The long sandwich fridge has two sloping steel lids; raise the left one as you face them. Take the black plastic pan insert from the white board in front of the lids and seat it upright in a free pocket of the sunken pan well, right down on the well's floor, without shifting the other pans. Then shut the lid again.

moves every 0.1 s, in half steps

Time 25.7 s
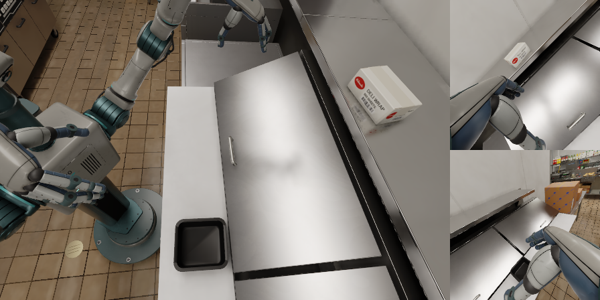C559 R451583291563567539546509412093t515490622i521603619m504605623r487605619l472601598e373601236 L520585382500600499400500504093t515510622i521397619m504395623r487394619l472398598e455608410

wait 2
Ri501500500r500493502l500498501
Ri502500500m501500500r500464501l501481507
Rm502500500r501442485l504457503
Rm502500500r503439464l509440482
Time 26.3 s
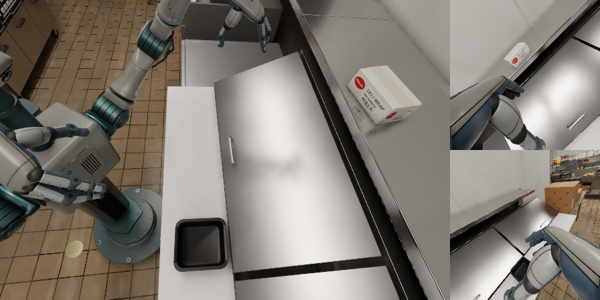C559 R451583291563567539546509412093t515490622i523603619m505605623r487571621l473582605e373601236 L520585382500600499400500504093t515510622i521397619m504395623r487394619l472398598e455608410

Ri501500500r504461461l509451468
Rr503483472l507474470
Rl503492483
Rr500499495
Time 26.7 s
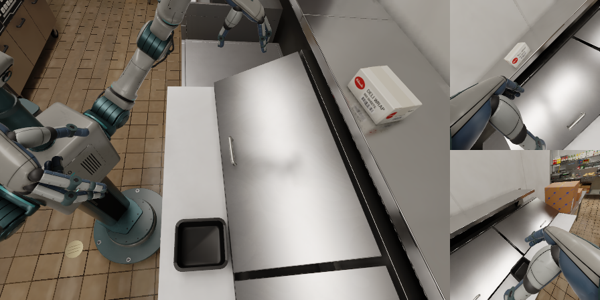C559 R451583291563567539546509412093t515490622i524603619m506605623r491532582l481534575e373601236 L520585382500600499400500504093t515510622i521397619m504395623r487394619l472398598e455608410

R502500500
R506496495500502496500r500500498l501500499
R513490491499504490500
R523482486498506484500
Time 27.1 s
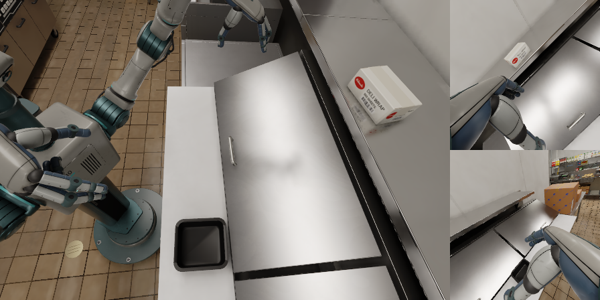C559 R452582291564566539546507411093t515490622i524603619m506605623r491532579l482532571e373602236 L520585382500600499400500504093t515510622i521397619m504395623r487394619l472398598e455608410

R530476481500508478500
R537468474499508472500
R541458470496510464500
R541452470496510460500
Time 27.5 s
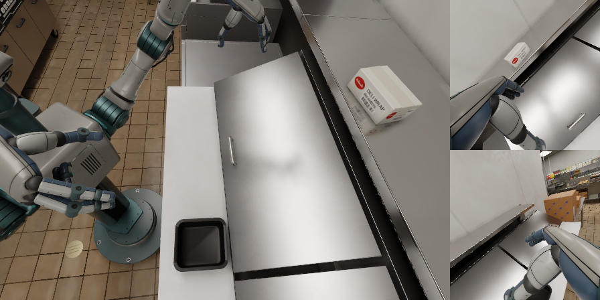C559 R461574285580551533540496408093t515490622i524603619m506605623r491532579l482532571e375603234 L520585382500600499400500504093t515510622i521397619m504395623r487394619l472398598e455608410

R541444472497508454500e501510488
R539436472495506448500e501512486
R534432476492502445500e505516485
R527430485490498443500e506518483
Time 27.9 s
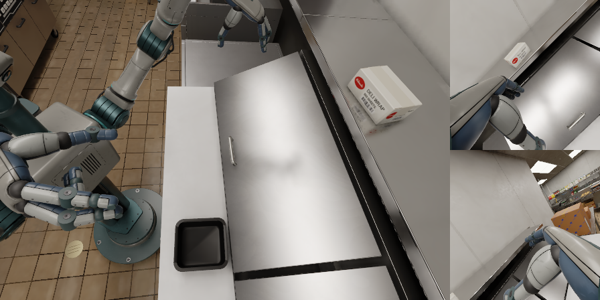C559 R470559279594520527531479407093t515490622i524603619m506605623r491532579l482532571e376606232 L520585382500600499400500504093t515510622i521397619m504395623r487394619l472398598e455608411

R518430496488492443500e506518483
R509436511484486441500e506520483
R503446526480480444500e506522483
R494458543474472448500e506524481
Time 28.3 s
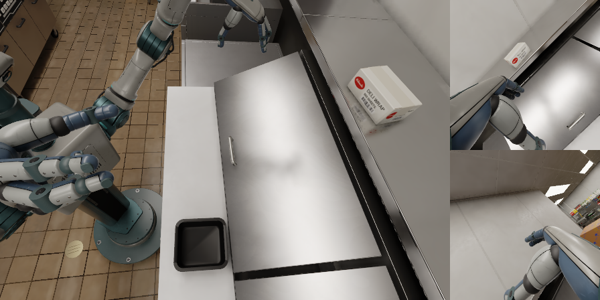C559 R472543281592484536526455415093t515490622i524603619m506605623r491532579l482532571e377610228 L520585382500600499400500504093t515510622i521397619m504395623r487394619l472398598e455608410

R488478556469468453500e506524481
R485502568464462462500e506526479
R484528578459460472500e506526481
R484554582456458481500e506528481
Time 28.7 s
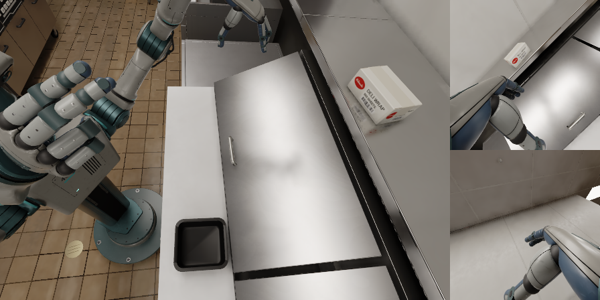C559 R469543296572474565529427439093t515490622i524603619m506605623r491532579l482532571e378615224 L520585382500600499400500504093t515510622i521397619m504395623r487394619l472398598e455608410

R488582582451458491500e506528481
R492610579446462502500e504528481
R499630564445468512500e502528484
R505646550442474522500e502530484
